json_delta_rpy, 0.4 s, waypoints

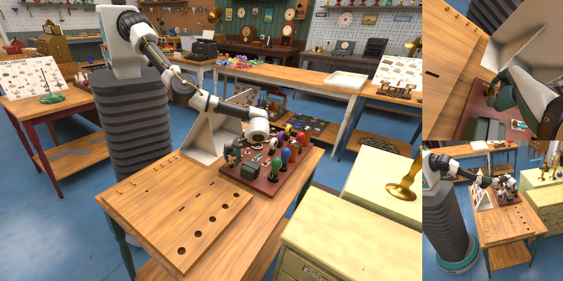R 251 -569 30, 0 0 -100, -20 98 0, 15, tips 14 27 124, 18 69 126, 7 45 70, -10 42 62, -21 41 56. Base. Camera -213 -1184 597, 43 74 -51, 87 -49 1

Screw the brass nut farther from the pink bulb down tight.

{"arm": {"position": {"x": -0.1, "y": -0.1, "z": 0.1}, "grip": 0.00, "thumb": {"thumb_x": -9.2, "thumb_y": 13.6, "thumb_z": -0.9}, "index": {"index_x": 9.2, "index_y": -12.9, "index_z": -1.4}, "middle": {"middle_x": 0.0, "middle_y": -0.1, "middle_z": 0.0}, "ring": {"ring_x": 0.0, "ring_y": 0.0, "ring_z": 0.1}, "little": {"little_x": 0.4, "little_y": 0.0, "little_z": 0.0}}}
